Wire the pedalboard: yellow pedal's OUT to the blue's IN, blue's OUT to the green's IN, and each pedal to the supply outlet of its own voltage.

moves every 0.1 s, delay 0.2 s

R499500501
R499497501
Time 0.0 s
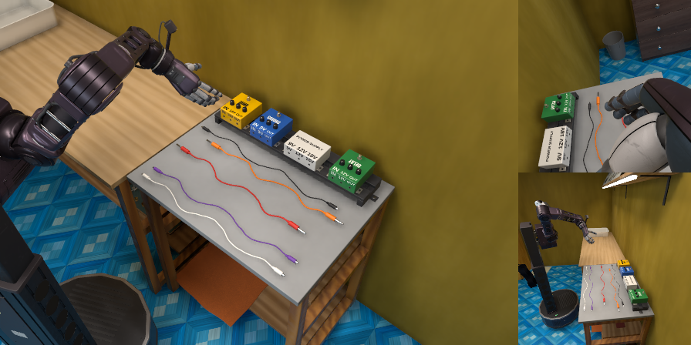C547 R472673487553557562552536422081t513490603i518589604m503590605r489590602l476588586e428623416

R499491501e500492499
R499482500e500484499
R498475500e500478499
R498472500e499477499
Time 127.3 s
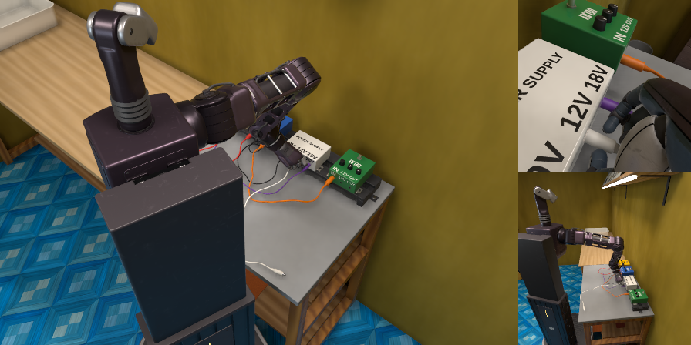C547 R536771510523591534574507433011t514523590i514556591m506536557r492535550l482534545e530672489

Rt501501500m500501503r500499504l500499502
R498495496501500501500r500500502l501499502
R494488490502502501500r500500502
R490482477505506502500l500500501
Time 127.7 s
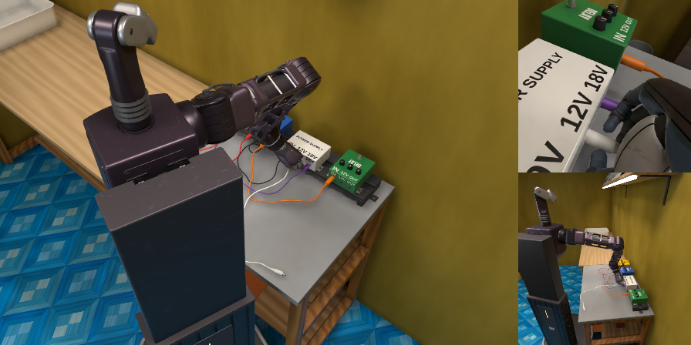C547 R536771510523591534574507433010t514523590i515556592m506536561r492534554l482532548e530672489

R487481461509513502500
R484484448511520502500l500500501
R483488439510524501500l500501501
R483493436508526500500
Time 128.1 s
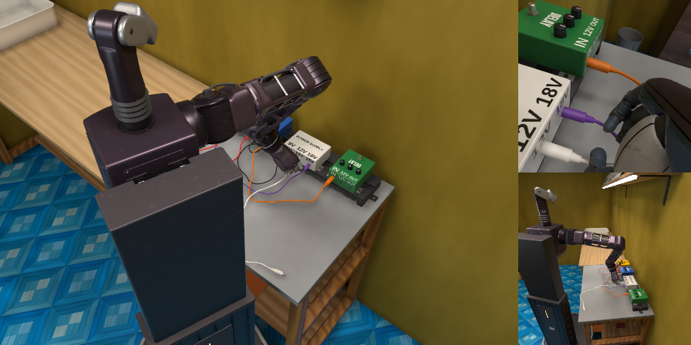C547 R531763496526588540562517423010t515524590i515556592m506537562r492534555l482532549e537668482

R484496435505527499500
R484499435502528499500
R485501434500528499500
R485503434498528499500
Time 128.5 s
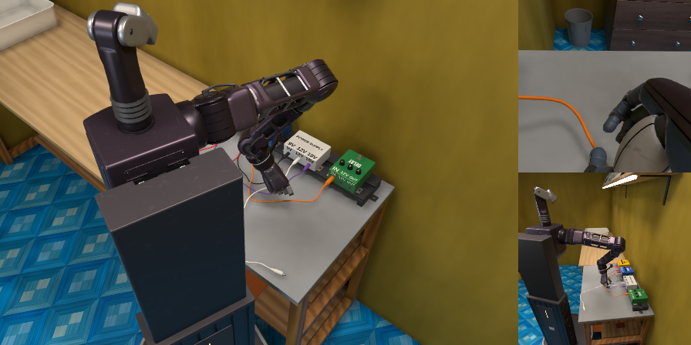C547 R525761470540584536531524408010t515524590i515556592m506537562r492534555l482533550e539669480

R485505434496528500500
R486508434494528502500e501515494
R486510435492528503500
R487515437490527505500
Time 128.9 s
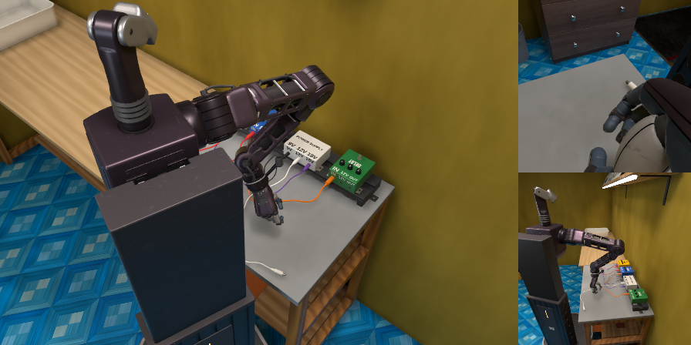C547 R520763443550585515494521402010t515524590i515556592m506537562r492534555l482533550e537675480

R488521441489525508500
R490526453490520509500
R493530470492513508500e494523493
R496525486495506506500
